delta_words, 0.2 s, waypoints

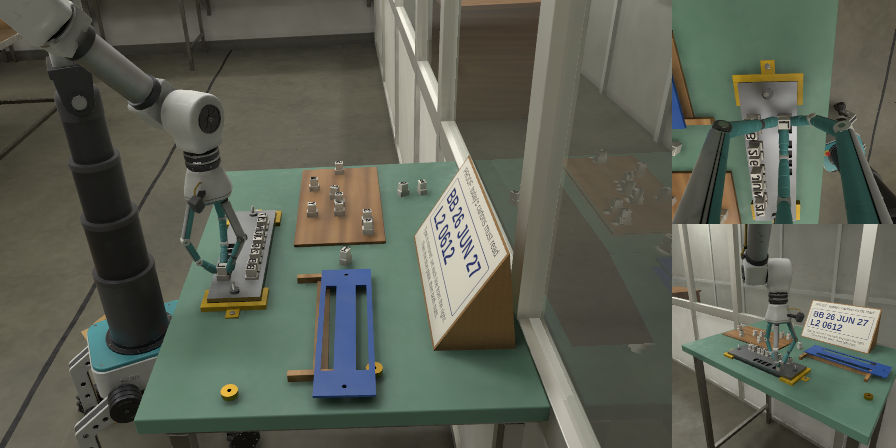R -244 633 955, 2 100 -2, -85 2 52, 12, tips 0 -14 199, 13 7 198, -6 4 196. Base. Camera 680, -3 50 86, 100 5 0

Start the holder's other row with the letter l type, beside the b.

R down 6 away 1 tipaway 0 close 12t501510497i488487494m502499499 B500500500
